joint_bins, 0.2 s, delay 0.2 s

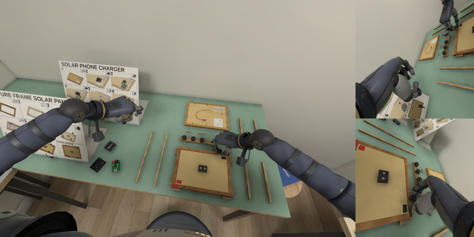R joints 27 48 -52 108 58 -50 -13, 452 -152 45, 0 0 -100, 55 83 0, 17, tips 15 29 124, 23 61 125, 6 61 125, -11 43 56, -22 42 51. L joints 16 64 -27 120 67 -41 -19, 494 231 190, 33 -9 -94, -57 78 -27, 10, tips 18 -29 106, 18 -65 107, 7 -43 74, -10 -40 66, -21 -39 59. Torso joints 793. Base. Camera 125 8 678, 62 6 -79, 10 -99 0

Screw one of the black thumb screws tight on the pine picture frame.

127 128 128 127 127 129 128 6 128 128 128 128 128 128 128 128 128 128 128 128 128 128 128 128 128 128 128 128 128 128 27 128 128 128 128 128 128 128 128 128 128 128 128 128 128 128 128 128 128 128
